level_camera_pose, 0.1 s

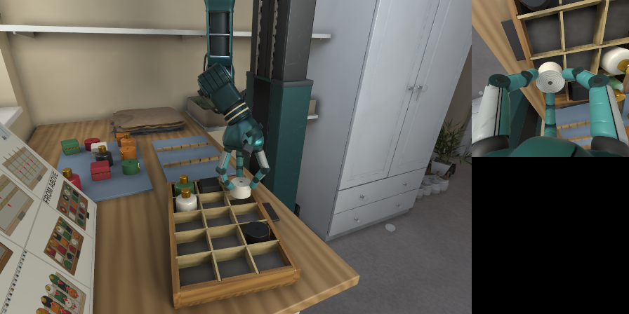R 22 334 585, 0 100 -1, -90 0 43, 46, tips 0 -31 152, 27 16 152, -27 16 153. Base. Camera 1179, 1 42 91, 100 -3 0
R505584396500600499410500543046t500500500i500500500m500500500 B500500500

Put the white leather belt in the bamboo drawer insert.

R505588396500600499410500543031t500511497i488493496m512489495
